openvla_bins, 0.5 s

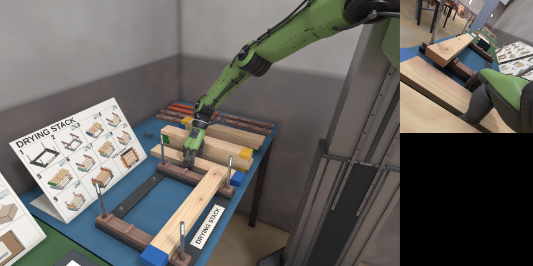R -19 116 973, -3 87 49, -47 43 -77, 69, tips 15 5 124, 24 89 126, 6 89 125, -10 40 66. Base. Camera 609, 3 -87 -50

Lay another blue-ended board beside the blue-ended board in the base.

128 128 128 128 128 128 141 128 135 128 128 121 128 128 121 128 128 128 128 128 128 128
